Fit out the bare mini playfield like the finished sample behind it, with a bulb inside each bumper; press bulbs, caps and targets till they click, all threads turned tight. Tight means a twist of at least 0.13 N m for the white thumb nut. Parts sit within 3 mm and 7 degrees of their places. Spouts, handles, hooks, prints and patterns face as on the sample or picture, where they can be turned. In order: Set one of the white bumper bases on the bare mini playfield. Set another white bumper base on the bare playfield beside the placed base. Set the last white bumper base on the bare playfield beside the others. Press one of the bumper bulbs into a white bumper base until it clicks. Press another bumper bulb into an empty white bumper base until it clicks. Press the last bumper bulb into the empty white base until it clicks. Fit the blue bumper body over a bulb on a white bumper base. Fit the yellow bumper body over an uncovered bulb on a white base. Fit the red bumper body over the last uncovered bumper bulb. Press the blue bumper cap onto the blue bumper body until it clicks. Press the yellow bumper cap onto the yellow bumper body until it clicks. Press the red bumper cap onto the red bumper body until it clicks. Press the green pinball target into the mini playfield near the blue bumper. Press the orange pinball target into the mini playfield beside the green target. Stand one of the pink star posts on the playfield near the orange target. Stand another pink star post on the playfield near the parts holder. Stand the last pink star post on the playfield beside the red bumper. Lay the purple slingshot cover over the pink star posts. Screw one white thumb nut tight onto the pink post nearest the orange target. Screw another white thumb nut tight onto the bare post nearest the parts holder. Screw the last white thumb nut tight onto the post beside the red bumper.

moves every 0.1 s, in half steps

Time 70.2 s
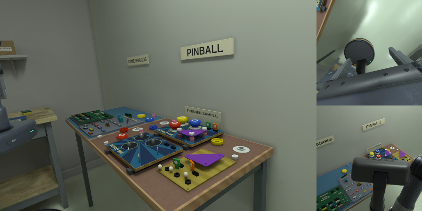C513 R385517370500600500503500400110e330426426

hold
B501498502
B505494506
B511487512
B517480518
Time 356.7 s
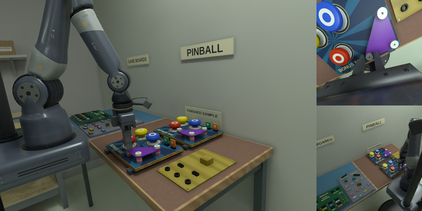C513 R471571401500600500538500408027e444432400

R498498499500394500500
R500498500500392500500
R500500500500392500500
R500500500500394500500
R498500499500394500500
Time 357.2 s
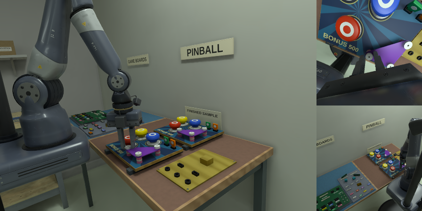C513 R471571401500600501600500492027e444432400

R500500500500394500500
R500500500500394500500
R500498500500394500500
R498498499500394500500
R500500500500408500473
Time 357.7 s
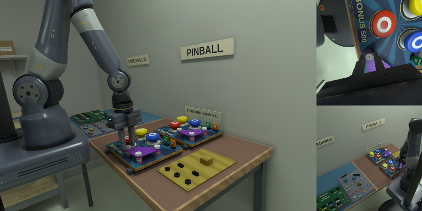C513 R471571401500600500562500579027e444432400

R500500500500482500500
R500500500501562498500
R500500500501600498500
R500500500500606500500
R500500500500606500500
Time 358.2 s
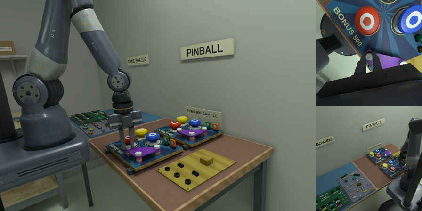C513 R471571401500600500596500528020e444432400

R500500500500604500500
R500500500500608500500
R500500500500606500500
R500500500500604500500
R500500500500606500500
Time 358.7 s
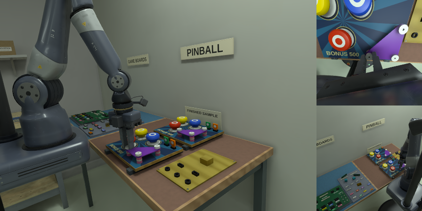C513 R471571401500600501582500443020e444432400

R500500500500608500500
R500500500500606500500
R500500500500604500500
R498500499500604500500
R498500499500606500500
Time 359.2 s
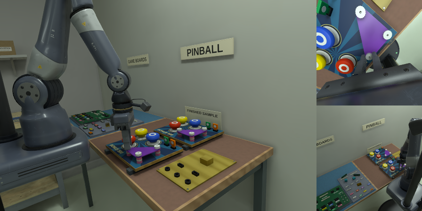C513 R471571401500600501497501400020e444432400

R500500500500606500500
R500500500500606500500
R500500500500606500500
R500500500500606500500
R500500500500608500500
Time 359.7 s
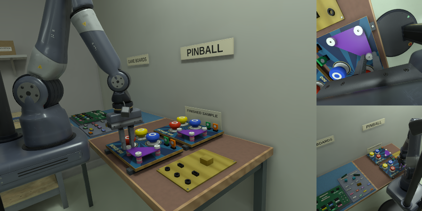C513 R471571401500600500411500455020e444432400

R500500500502608501500
R500500500502608501500
R500500500500608500500
R499500502500602500500
R500500500500566500500
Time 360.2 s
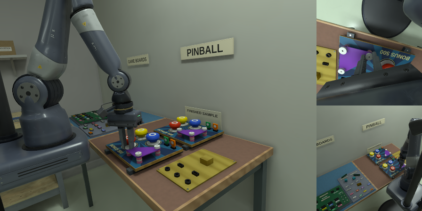C513 R471571401500600500410500544020e444432400

hold
hold
hold
R500500500500504500510
R500500500500504500509
hold
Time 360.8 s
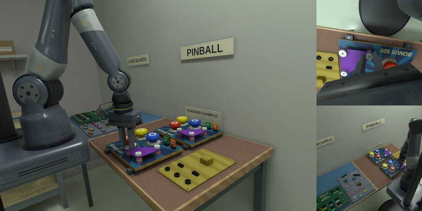C513 R471571401500600500413500549024e444432400

hold
hold
hold
R502480505
R507458514500500500540
R513436525500500500540
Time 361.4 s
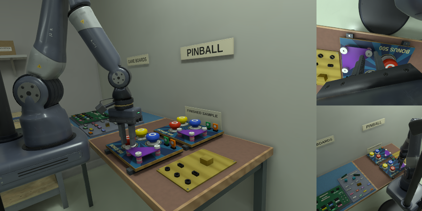C513 R472567403500600500413500550029e439430401

R520420534500500500540
R525410539500500500540
R526408541500500500540
R527410544500500500540
R528412546500500500535
